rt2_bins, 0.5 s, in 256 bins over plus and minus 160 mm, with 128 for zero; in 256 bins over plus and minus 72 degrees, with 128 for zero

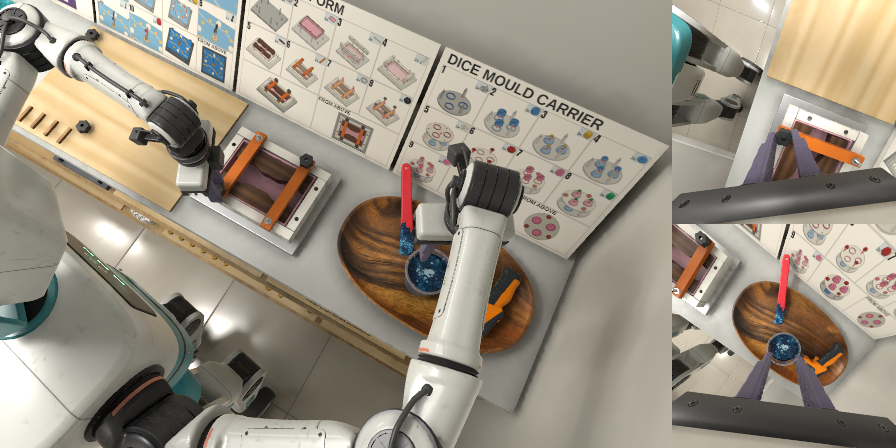R 514 -363 212, 0 0 -100, 63 -78 0, 45. L 376 74 84, 0 0 -100, 78 63 0, 28. Base. Camera 238 -361 962, 25 21 -94, 64 -77 0

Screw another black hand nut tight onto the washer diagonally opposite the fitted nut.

0 128 128 128 128 128 128 166 128 128 129 128 128 147 179 128 128 128
